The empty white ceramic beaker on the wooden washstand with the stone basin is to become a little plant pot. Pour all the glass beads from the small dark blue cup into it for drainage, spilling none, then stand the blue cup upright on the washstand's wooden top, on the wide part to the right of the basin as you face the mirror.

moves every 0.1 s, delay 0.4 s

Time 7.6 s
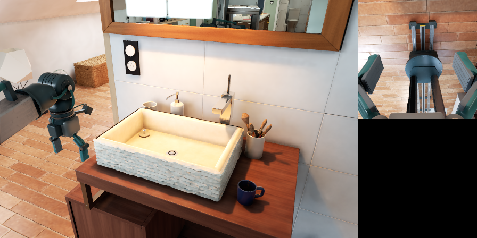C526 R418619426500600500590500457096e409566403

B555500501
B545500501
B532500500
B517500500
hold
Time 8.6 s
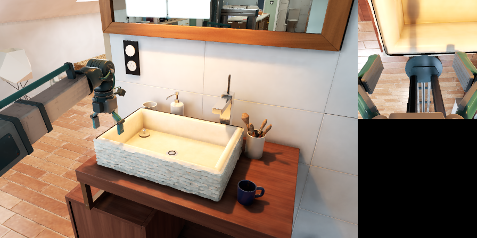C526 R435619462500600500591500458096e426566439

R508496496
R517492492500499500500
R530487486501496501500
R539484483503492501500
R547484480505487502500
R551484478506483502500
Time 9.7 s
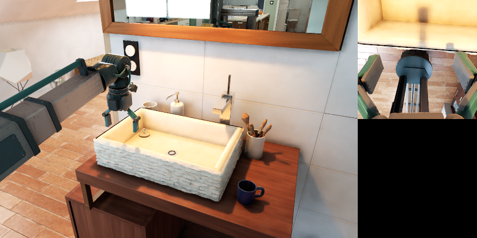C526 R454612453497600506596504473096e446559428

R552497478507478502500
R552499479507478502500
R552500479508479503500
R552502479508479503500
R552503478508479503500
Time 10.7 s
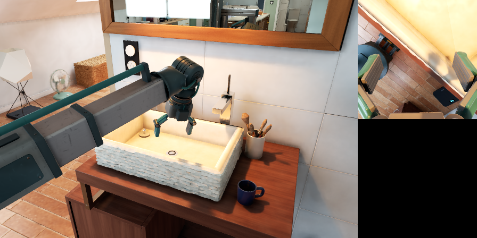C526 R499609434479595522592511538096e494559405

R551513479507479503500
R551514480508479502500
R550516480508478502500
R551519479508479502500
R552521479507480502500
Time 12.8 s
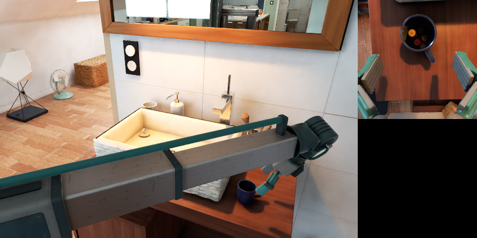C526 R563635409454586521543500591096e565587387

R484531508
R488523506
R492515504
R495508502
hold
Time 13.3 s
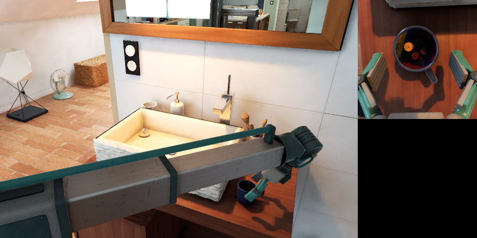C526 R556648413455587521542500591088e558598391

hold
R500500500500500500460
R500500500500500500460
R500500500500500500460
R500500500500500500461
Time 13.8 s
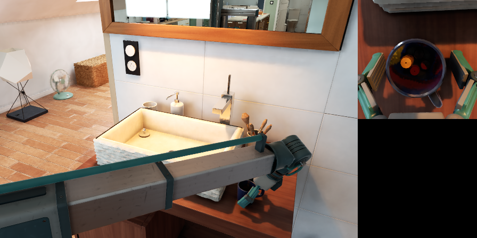C526 R553653414455587521543500590088e556602392

hold
hold
hold
hold
hold
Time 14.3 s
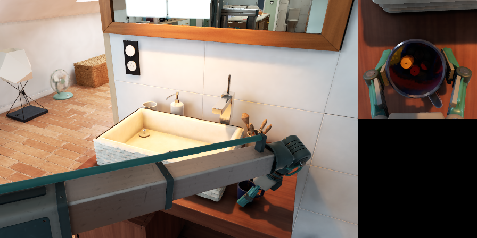C526 R553653414455587521543500591056e556602392

hold
R501492500
R501483500
R500472500
R500467500
R499467500
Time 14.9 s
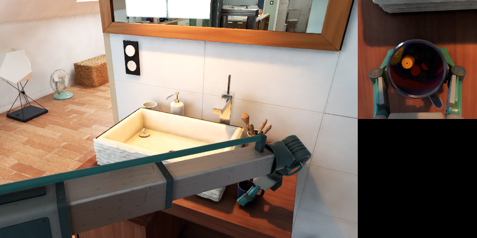C526 R553653414455587521543500590055e556601392

R500471500
R500481500
hold
hold
hold
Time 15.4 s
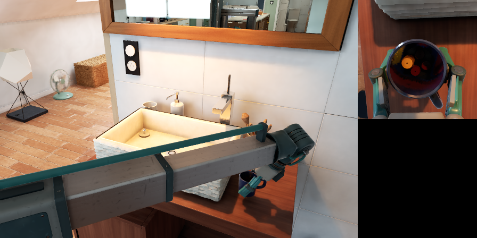C526 R553641414455587521543500590055e555590392

R500488501
R499475504
R495459512500502500500
R490452520500503500500
R481450529500505500500
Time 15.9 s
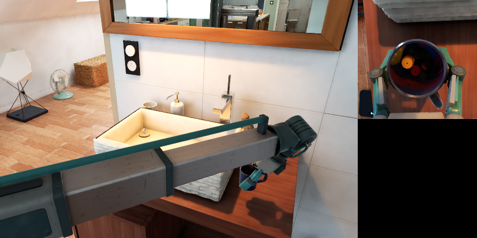C526 R553638414455587521543500590055e556588392

R472455535500506500500
R461465540500507500500
R454475542500508500500
R450485543500508501500
R448492544501508501500
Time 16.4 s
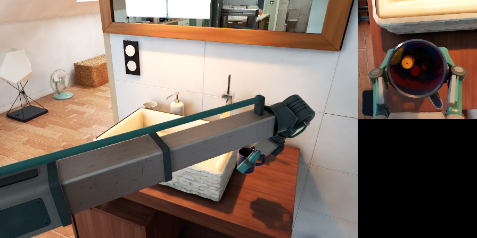C526 R549621422456587523546500589055e550571398

R449497546501507500500
R450500547501507500500
R453500550500507500500
R457501552500508500500
R462501555499507497500
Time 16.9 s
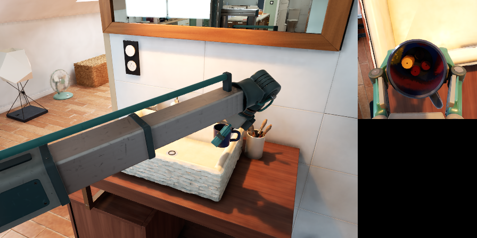C526 R529612440459587528556500583055e529565412

R467500557499507493500
R473499557498507486500
R478498555497507482500
R484497553495506479500
R489496553495506478500
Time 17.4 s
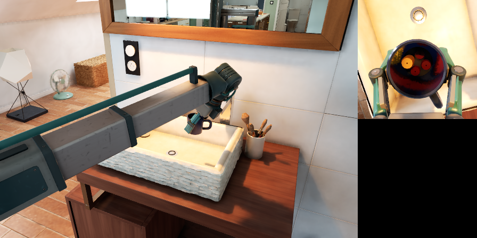C526 R510613462464588531564499577055e510565430

R493495554494506477500
R495494554494506477500
R498492554493505478500
R501492552494504480500
R503492547495502485500
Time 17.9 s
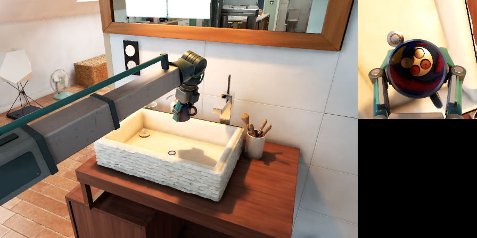C526 R502612486492596528569485571055e489560453

R503493539497501490500
R502495525
R501497512500500497500
R500499502500500499500
hold
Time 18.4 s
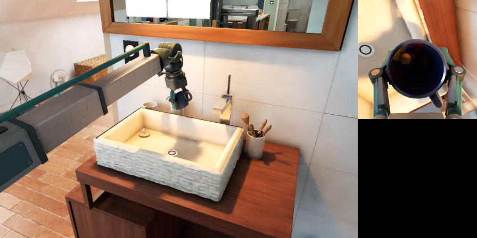C526 R502609508521596519567472568055e477558478

hold
hold
hold
hold
R500499499
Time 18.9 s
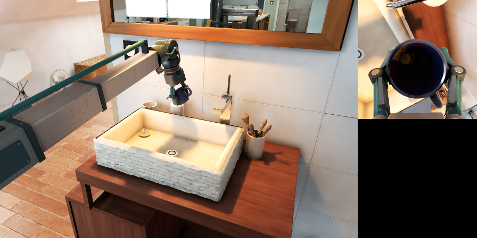C526 R502608513524595518567470568055e476557481

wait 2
R493490507500500498500
R485480516499501497500
R474472528499502495500
R468472536499503494500
R463483542499504493500
R462497545499504492500
R466518543499505492500
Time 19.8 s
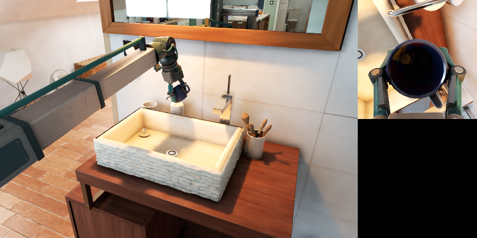C526 R498603517527595517566469568055e471553485

R472535538500504492500
R480547531500504493500
R485551525499503493500
R490547520499502494500
R493541517498501494500
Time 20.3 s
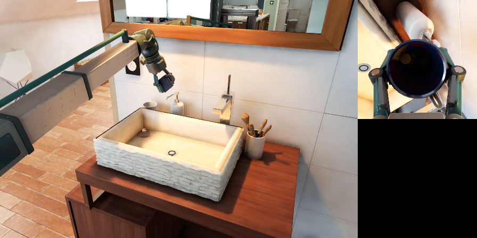C526 R484604535539591513567462564055e453555504

R497532512498500493500
R499522508497500491500
R500511504495500487500
R500501502493500483500
R499497501492500480500
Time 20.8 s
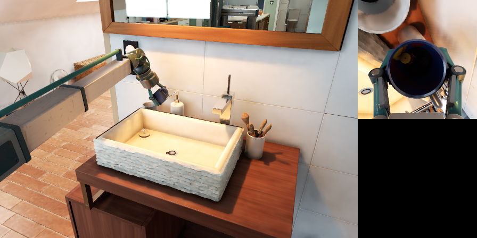C526 R479623544548587510565457563055e444575514

R499496500491500479500
R497496500491500478500
R497495500491500478500
R497496501491500478500
R496496502491500478500
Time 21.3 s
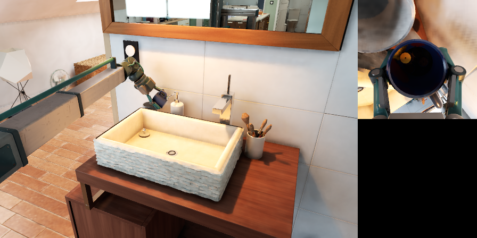C526 R479626545567574503553449568055e434584519

R496495502491500478500
R495494502491500478500
R495495502492500479500
R495495502493500481500
R496496501494500483500
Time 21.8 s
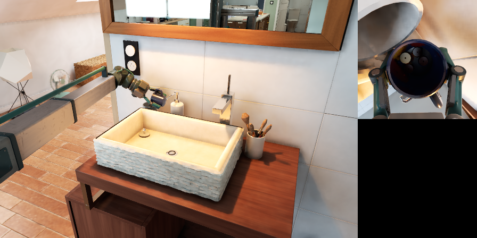C526 R478624545587548494536445575055e423595524

R495496501494500485500
R496495501494500487500
R496496502495500488500
R497497502495500488500
R496497502495500487500
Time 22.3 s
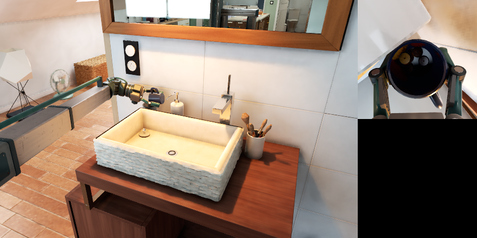C526 R476622546597521491520445581055e416607527

R496497501495500487500
R496497501495500487500
R496497501495500487500
R495497502495500488500
R495497502496500489500
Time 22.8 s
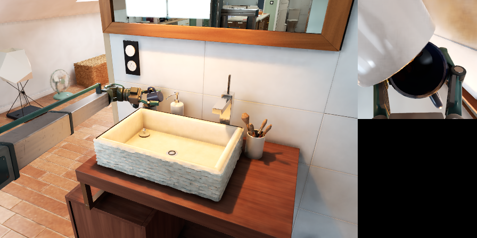C526 R474620547599502490510449585055e413616528

R496498501496500491500
hold
hold
hold
hold
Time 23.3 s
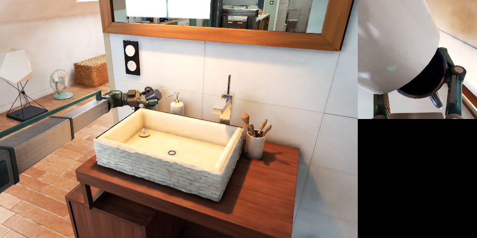C526 R472619548598485490502454589055e412624529

hold
hold
R502500500502500504500
R504500500504501509500
R506499499506501515500
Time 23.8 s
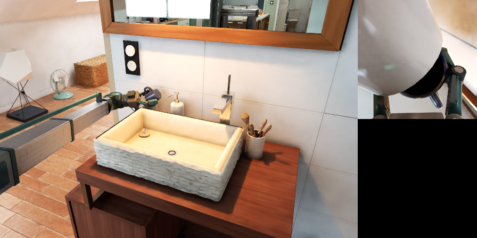C526 R472619548598482490501455589055e412625529

R507499498508500518500
R507498497509500521500
R506495494509500521500
R500486482508500520500
R493475467507500518500
R489472450507499518500
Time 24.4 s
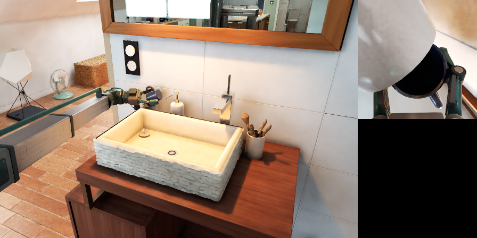C526 R474619547599500489509449586055e414614529

R490474440508500519500
R496481435508500520500
R502486433508500521500
R510489433508500521500
R518492434509501521500
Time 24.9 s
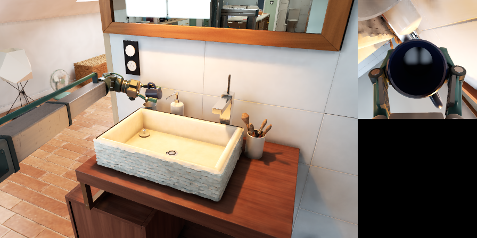C526 R473612535595530491525445580055e414592513

R526495437509502521500
R532498440509502521500
R537500443509502521500
R541501445509503521500
R544503447509503521500
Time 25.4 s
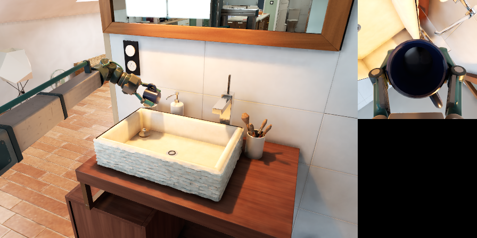C526 R476606507581558497542445572055e425574482

R547503449509503521500
R549504452509503520500
R550504453510503520500
R551505455510503520500
R552506455510502520500
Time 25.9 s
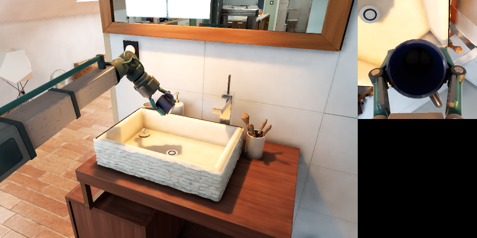C526 R492607483559581504561452563055e451564456

R552506457510502520500
R553506457510503520500
R553506458510503520500
R554507458511503520500
R554509459511502520500
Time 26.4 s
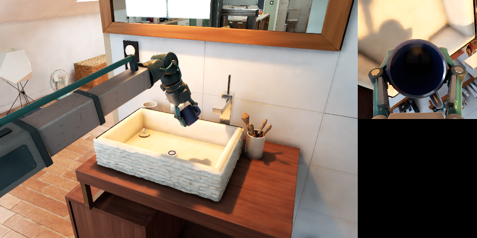C526 R514609463533593515576464554055e483560433

R554511459511503520500
R552515460511502520500
R551521461511502519500
R547530463510502518500
R544538466509502515500
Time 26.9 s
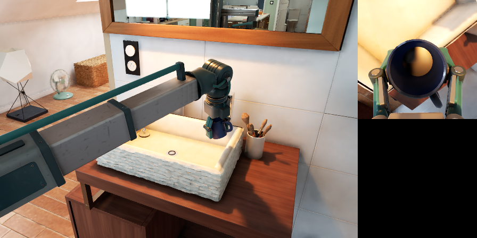C526 R537613445505595530586481547055e518563411

R539547469506501510500
R534552472
R527554477
R520552481
R514545487
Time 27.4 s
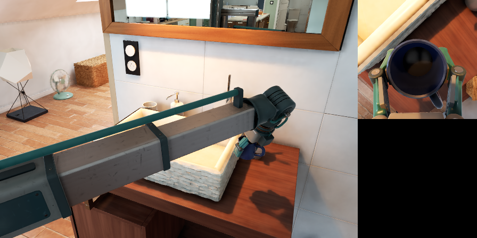C526 R558624429481588544591498542056e548578391

R509536492
R504525496
R502517498
R500511499
R500507500
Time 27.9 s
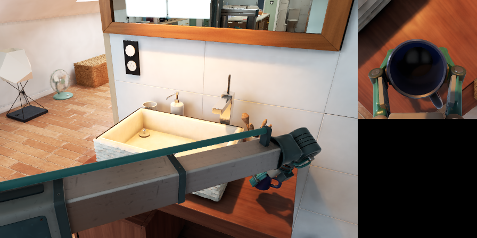C526 R568646420479587546591500542056e557597384

R500503500
R500501500
hold
hold
R500501500500500500531
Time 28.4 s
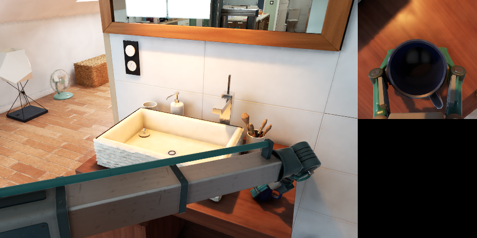C526 R569653419479587545591500542056e557602384

hold
hold
hold
hold
hold
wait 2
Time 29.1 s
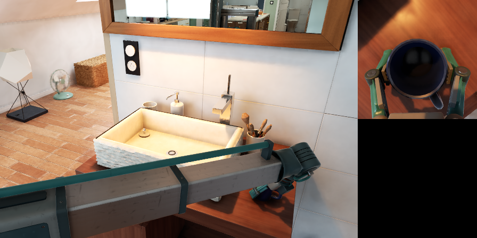C526 R569653419479587545591500542075e557602384

R501495498
R503487494
R505475490
R507464485
R507457484
R508454483
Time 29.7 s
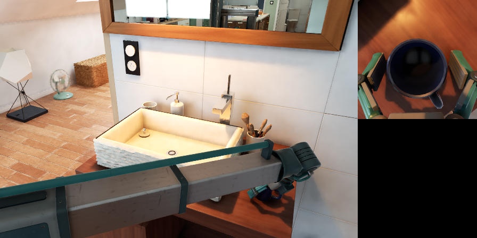C526 R569652419479587545591499542087e558601383

R506458486
R505465489
R503476492
R502487496
hold
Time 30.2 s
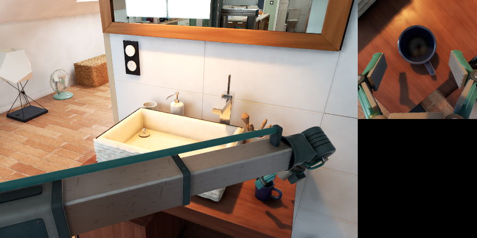C526 R572635412480587545591499542087e560585378

hold
R500500500
hold
hold
hold
